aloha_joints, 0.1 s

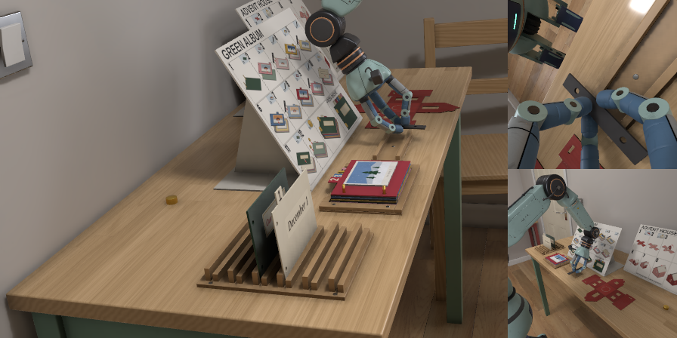R joints -6 40 95 3 70 4, 364 56 36, -57 0 -82, 82 1 -57, 10, tips 0 -9 143, 15 5 145, -14 4 145. Torso joints 243. Base. Camera 107 1459 503, 36 -86 -35, -93 -35 -11
[-0.106, 0.702, 1.653, 0.044, 1.227, 0.073, 0.07, 0.000, -0.009, 0.143, 0.015, 0.005, 0.145, -0.014, 0.004, 0.145, 0.243, 0.000, 0.000, 0.000]

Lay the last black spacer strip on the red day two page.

[-0.161, 0.675, 1.633, 0.068, 1.273, 0.118, 0.00, 0.000, -0.009, 0.142, 0.005, 0.003, 0.140, -0.004, 0.002, 0.140, 0.243, 0.000, 0.000, 0.000]
